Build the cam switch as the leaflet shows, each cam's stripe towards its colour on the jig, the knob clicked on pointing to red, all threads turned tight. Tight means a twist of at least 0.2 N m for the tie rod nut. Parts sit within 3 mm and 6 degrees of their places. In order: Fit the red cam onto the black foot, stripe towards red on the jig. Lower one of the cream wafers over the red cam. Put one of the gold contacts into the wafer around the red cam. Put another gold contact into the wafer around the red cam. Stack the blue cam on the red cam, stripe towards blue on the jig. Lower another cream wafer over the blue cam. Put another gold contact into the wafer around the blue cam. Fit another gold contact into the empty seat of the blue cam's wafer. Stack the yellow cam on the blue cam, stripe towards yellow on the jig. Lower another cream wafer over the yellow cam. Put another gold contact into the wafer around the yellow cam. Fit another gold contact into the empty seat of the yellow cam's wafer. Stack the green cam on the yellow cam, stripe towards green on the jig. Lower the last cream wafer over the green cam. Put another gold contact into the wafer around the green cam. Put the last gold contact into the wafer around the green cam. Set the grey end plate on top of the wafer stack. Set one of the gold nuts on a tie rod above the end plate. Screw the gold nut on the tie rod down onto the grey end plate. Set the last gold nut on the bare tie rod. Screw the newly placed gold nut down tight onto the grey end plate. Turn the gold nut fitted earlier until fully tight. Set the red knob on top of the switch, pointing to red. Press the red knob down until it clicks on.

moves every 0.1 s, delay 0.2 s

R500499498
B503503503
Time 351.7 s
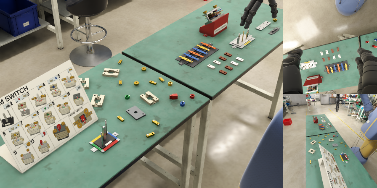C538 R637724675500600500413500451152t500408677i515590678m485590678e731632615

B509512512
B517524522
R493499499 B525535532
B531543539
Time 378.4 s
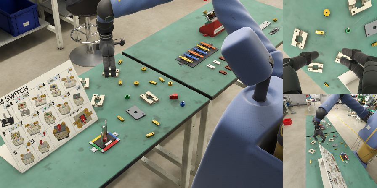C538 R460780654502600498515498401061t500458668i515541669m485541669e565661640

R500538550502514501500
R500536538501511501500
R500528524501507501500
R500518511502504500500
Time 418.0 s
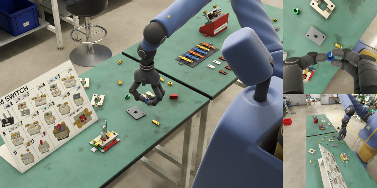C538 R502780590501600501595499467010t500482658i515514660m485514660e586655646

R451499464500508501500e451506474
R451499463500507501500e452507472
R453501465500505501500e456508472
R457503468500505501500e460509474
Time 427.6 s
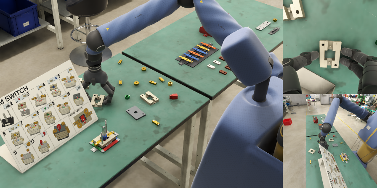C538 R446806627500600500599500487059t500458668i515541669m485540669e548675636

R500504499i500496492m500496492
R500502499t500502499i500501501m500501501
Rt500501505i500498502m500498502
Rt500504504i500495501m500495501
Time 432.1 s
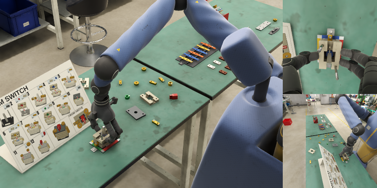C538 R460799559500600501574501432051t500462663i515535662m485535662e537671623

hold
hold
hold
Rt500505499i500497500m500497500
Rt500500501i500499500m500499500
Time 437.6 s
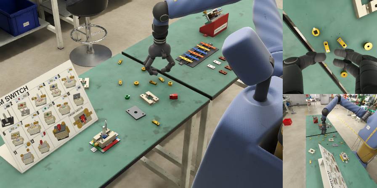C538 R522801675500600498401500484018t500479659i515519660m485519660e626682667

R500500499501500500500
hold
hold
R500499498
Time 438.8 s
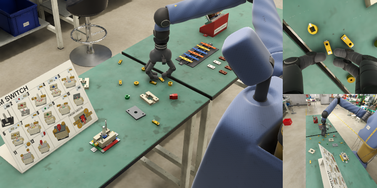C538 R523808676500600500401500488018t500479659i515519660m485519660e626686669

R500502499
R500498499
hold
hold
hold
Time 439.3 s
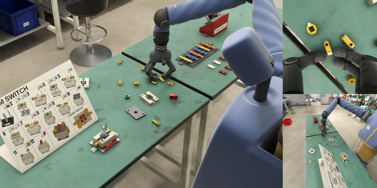C538 R522809676500600500401500488017t500479659i515519660m485519660e625687669

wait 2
Rt500502500i500498500m500498500
Rt500505500i500495500m500495500
hold
Rt500504500i500495500m500495500
Rt500503500i500495500m500495500
Rt500503500i500499500m500495500
Rt500498500i500501500m500495500
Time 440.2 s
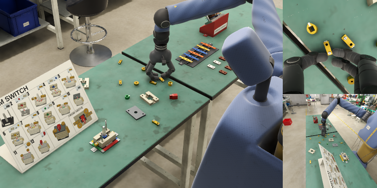C538 R522809676499600500401500488008t500484659i515515660m485514660e626687669

Rm500495500
Rt500502498i500497498m500500499
Rt500506497i500494498m500499498
Rt500508496i500493497m500498497
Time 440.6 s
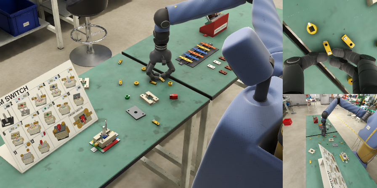C538 R523809676499600500401500488005t500484659i515515660m485509660e626687669

R500493498t500506497
R500487498m500498499
R497474494500498500500t500503498i500495498m500501501
R494463489500496500500t500502499m500502502
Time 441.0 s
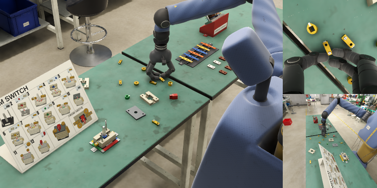C538 R523808676500600500401500488002t500486658i515514660m485507657e626686669

R487454477500492500500e492475490
R481452466501488500500t500503499e485472488
R475458456501483500500t500504498e479473487
R472467450501480500500i500495498m500499500e474477488
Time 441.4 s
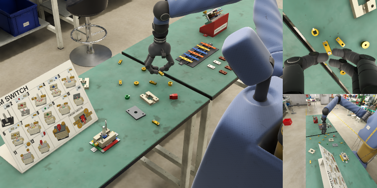C538 R520794671499600500402499481003t500485658i515514660m485508659e625679666

R471480448501478500500t500505497i500494497m500499499e470484489
R471491447501477500500i500493497m500498499e468489490
R471497447501476501500t500506497e466491490
R471498447501475501500t500505497e465491489
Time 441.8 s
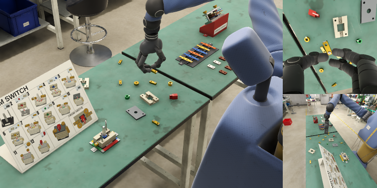C538 R508780651498600502411500454003t500485659i515514660m485508659e615668661

R471498447501474501500t500506496m500499499e463492487
R471499447502473501500t500505497e463493485
R471499447502473501500i500492496e462492483
R471499446502473501500t500506497e460492481
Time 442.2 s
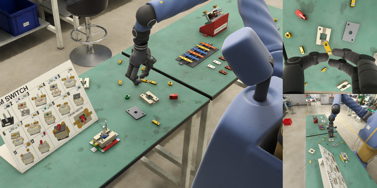C538 R495780629497600504434501425002t500486659i515514661m485506658e598663655

R471499447503474501500i500491496m500499500e460492479
R471498447503475501500t500507496e460493477
R471498447503475500500e459493474
R471498447503476500500t500506497e459494472
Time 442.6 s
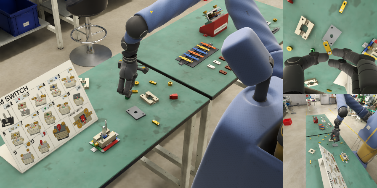C538 R482780607494600506469504405001t500486659i515514661m485506657e580658645

R471499446502478500500t500507496e460495470
R471499447502480500500e461495468
R471498448503482500500t500506497e461496466
R471498447503483501500t500504498i500492497m500501501e462498464
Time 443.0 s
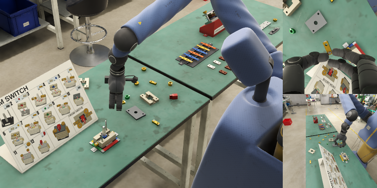C538 R469780584492599508504509400001t500486659i515514661m485505657e562654632

R472499448502486501500t500503498i500493497m500502501e464499464
R473499451501489500500e467500464
R478502460501492500500i500494497
R484506470501494500500m500501501
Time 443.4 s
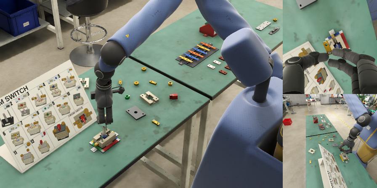C538 R457780562490599510529513405001t500486659i515514661m485506658e545652615

R491514482500496501500
R496523492
R500529498
R501530499500500500500e488518503
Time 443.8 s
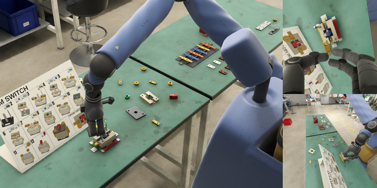C538 R449783549490599510538514409002t500486659i515514661m485507659e534654605

R501523499e491513501
R500514499
R501506499
hold
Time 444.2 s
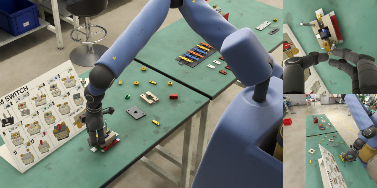C538 R448795548489599510539514409002t500486659i515514661m485507659e529661606

hold
hold
R500499499
R499500499500502500500
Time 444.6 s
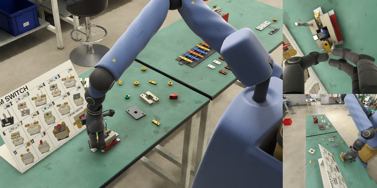C538 R449797548489599510539514409002t500486659i515514661m485507659e529662606

R499501500500504500500
R499502500
R500502499
R501502498
R502501497
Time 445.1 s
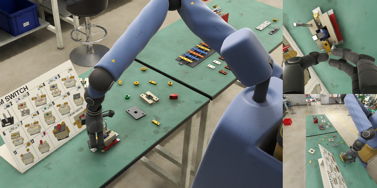C538 R448798549490599510535513407002t500486659i515514661m485507659e528663606

R502501498499500499500
R501500499498500498500
R501501501497500497500
R501501501498500497500
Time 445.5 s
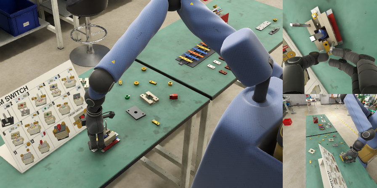C538 R449799548490599510535513407002t500486659i515514661m485507659e528664606

R500501500498500497500
R499501498498500498500
R499501498
R500501499499500499500
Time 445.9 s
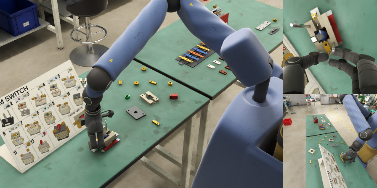C538 R449800549494600506536508407002t500486659i515514661m485507659e528666608

hold
R500500500
hold
hold
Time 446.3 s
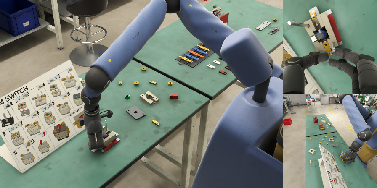C538 R449801549496600504536505407002t500486659i515514661m485507659e528667609

R500499498t500503499
R500499497t500501499i500498499
R499498497t500499500i500501500
R498496496t500498500i500502500m500502500
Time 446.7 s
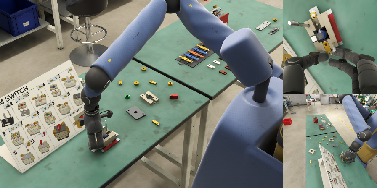C538 R449801549496600504536505407002t500486659i515514661m485507659e527667609

R497491495t500497500i500504500m500504500
R497486495t500494500i500507500m500511501
R498483497t500495499i500504499
R499481499t500497499e505489496
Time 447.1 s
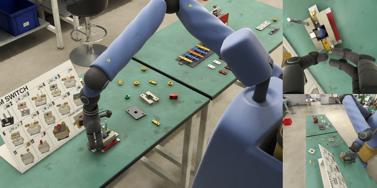C538 R448799547496600504536505407006t500484659i515515661m485509659e527667608

R500473500m500503500e509483496
R502466502500499500500
R508470511500494500500
R514481521501489499500
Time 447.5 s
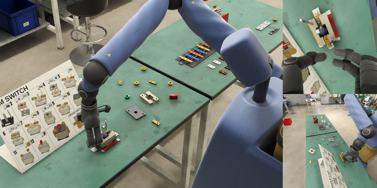C538 R447791547496600504536506407017t500479658i515519660m485518660e530661606

R522491534501483499500
R528497543500477499500e535489530
R532499550500474499500e541488532
R533498551501472500500e542489531
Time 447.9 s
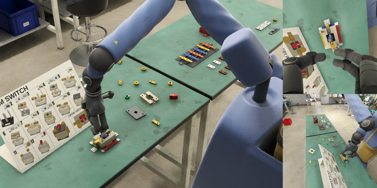C538 R453782556495600504550506414017t500479658i515519660m485519660e540654612

R533499551501472499500e543491530
R533499551501473499500e543492527
R533499551501473499500e543494525
R532499551501473499500e542495522
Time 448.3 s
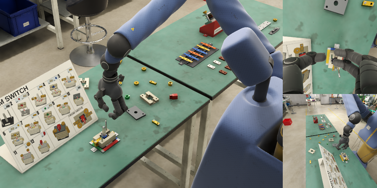C538 R467782578494600503580506441017t500479658i515519660m485519660e558649625

R532499551501475498500e541496520
R532499551501475498500e540497518
R532498551501475499500e540498517
R533499551501476499500e541511526
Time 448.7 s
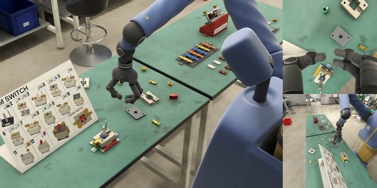C538 R481782601495600501597505477017t500479658i515519660m485519660e578646635

R533499551501477499500e543526536
R532501551501477498500e541529534
R532508552501477498500e537532530
R532515551502478498500e535536530
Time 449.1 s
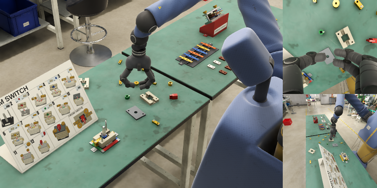C538 R496782623496600500599504513017t500479658i515519660m485519660e597650646

R532526549502480498500e531539528
R530534547501482498500e525535523
R524536539501486499500e520538521
R518532528502491499500e514535518
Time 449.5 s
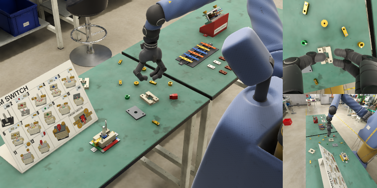C538 R510789646498600499590502544017t500479658i515519660m485519660e614664659

R511524515502495499500e506523511
R504514505501498500500e501512505
R500505500
hold
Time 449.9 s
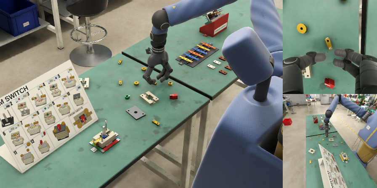C538 R519803659500600499582501558017t500479658i515519660m485519660e621677665

hold
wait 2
R499501499
R499503499
R498504499500499499500
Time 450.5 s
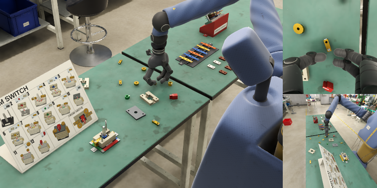C538 R519804660499600500582501558017t500479658i515519660m485519660e621678666

R498504499
R499504499
R500504499501500500500
R500503499
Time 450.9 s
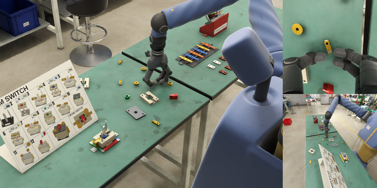C538 R518807660500600500581500559017t500479658i515519660m485519660e619679666

R500503499
R500503499
R500502499
R500498499
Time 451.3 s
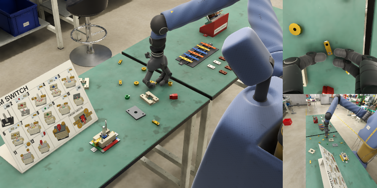C538 R518809660500600500581500559017t500479658i515519660m485519660e618680666

Rm500501501
hold
hold
hold
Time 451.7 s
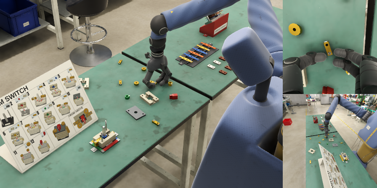C538 R518809660500600500581499559018t500479658i515519660m485519660e618680666

hold
Rt500505500i500495500m500495500
hold
Rt500505500i500495500m500495500
Rt500504500i500495500m500495500
Ri500495500m500495500
R500499498t500498500i500500499m500495500
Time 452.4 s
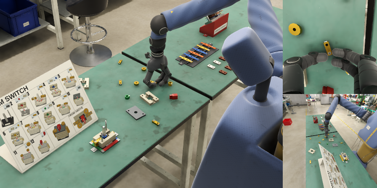C538 R518809660500600500581499559008t500484658i515515660m485514660e618680666

Rm500495500
Rt500502499i500497499m500499499
Rt500506497i500495498m500499498
Rt500508496i500493497m500498497
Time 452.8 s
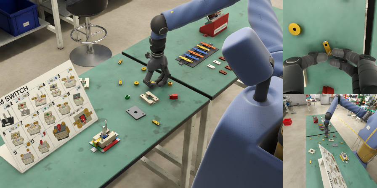C538 R518809660500600500581500559005t500483658i515514660m485508660e618680666

R500495499m500498498
R500489499m500498499
R498477495500499500500t500506497i500492497
R495463489500496500500
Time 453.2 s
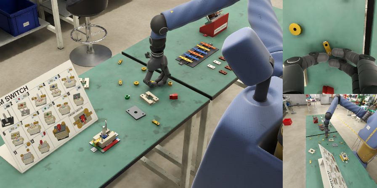C538 R518808660500600500581499559002t500485658i515514660m485507657e618680666

R489454478500492499500m500499500e493474488
R482450465499487499500e484470484
R476455454499482499500e476472483
R473467448498479498500e468477483
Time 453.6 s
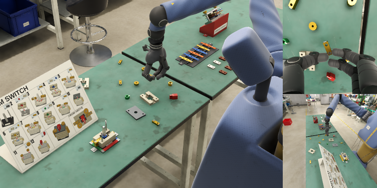C538 R515792654500600500576500565002t500485659i515514661m485506657e618672663

R471479444497476498500e461482483
R471491444497474498500e458488484
R471497444496473498500e457493485
R471499444495472499500e456495483
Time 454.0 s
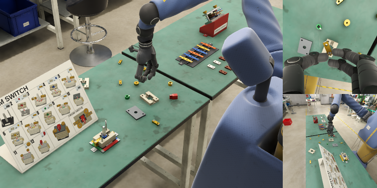C538 R503780631503600498550500586001t500485659i515514661m485505657e605661655

R471499444495472499500t500507496i500491495m500499500
R472499443495472499500
R471499443495474500500
R471499444496476500500
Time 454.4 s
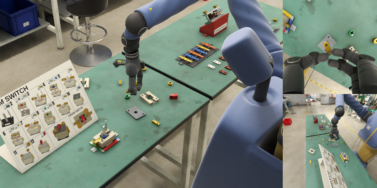C538 R490780608507600494511505599001t500486659i515514661m485505657e585657647

R471498444496479500500e459498475
R472498445496482501500e462499474
R476500452496485501500e467502478
R481503462497489501500
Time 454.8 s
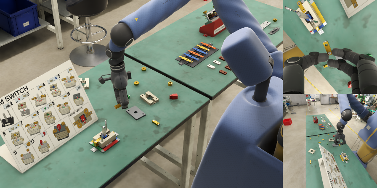C538 R478780584510599492477511597001t500486659i515514661m485504657e566655636

R488510474498493501500
R494519486
R497526494
R499530498
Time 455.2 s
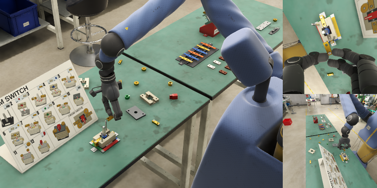C538 R470783569511599490462513592001t500486659i515514661m485504657e553656627

R500528499500500500500
R500519499
R500509499
R501502499
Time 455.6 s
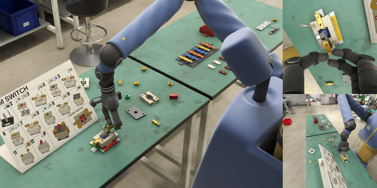C538 R470796569511599490462514591001t500486659i515514661m485504657e548664629

hold
R500499498
hold
hold
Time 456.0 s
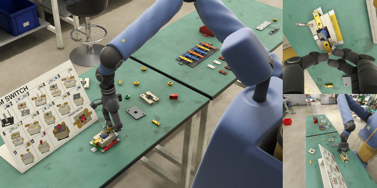C538 R470797569511599490462514592001t500486659i515514661m485504657e547665630

hold
R500500498
R500501498
R500502498
R500503499
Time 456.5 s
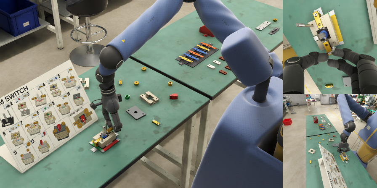C538 R470797569511599490462514592001t500486659i515514661m485504657e547666629

hold
R499501500
R498501499501500502500
R499501498503500503500t500506497i500490495
